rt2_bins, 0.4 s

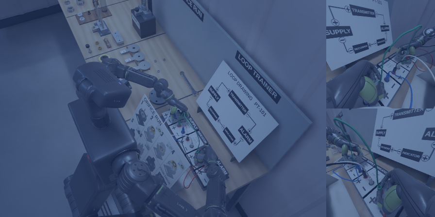R 396 -128 54, -30 60 -74, 89 46 1, 2, tips 20 35 107, 19 58 108, 6 46 62, -10 43 56, -22 42 50. L 402 54 80, -35 -59 -73, -86 52 0, 0, tips 18 -35 107, 19 -57 108, 6 -43 74, -10 -40 66, -22 -39 60. Base. Camera -23 -558 1294, 27 50 -82, 88 -48 -1

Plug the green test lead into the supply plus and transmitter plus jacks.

0 128 128 128 128 128 128 255 128 128 128 128 128 128 128 128 128 128 128 128 128 128 128 128 127 127 128 128 128 255 128 124 125 129 133 125 128 128 127 128 128 128 128 128 128 128 128 128
